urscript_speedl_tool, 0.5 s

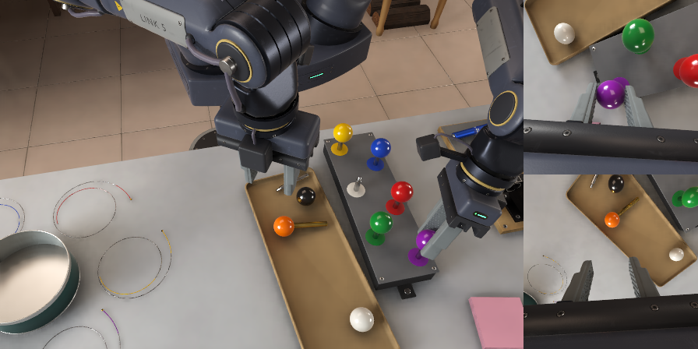R 10 462 341, 5 100 4, 92 -3 -39, 45. L 248 575 309, -30 92 -23, 19 30 94, 34. Camera 664, 0 80 60, 100 0 0

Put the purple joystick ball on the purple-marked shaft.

speedl(in_tool([0.000, 0.000, 0.000, 0.00, 0.00, 0.00]), a=5) # right
rq_move(151) # right
speedl(in_tool([-0.001, 0.002, 0.004, 0.01, 0.00, 0.01]), a=5) # left
rq_move(151) # left
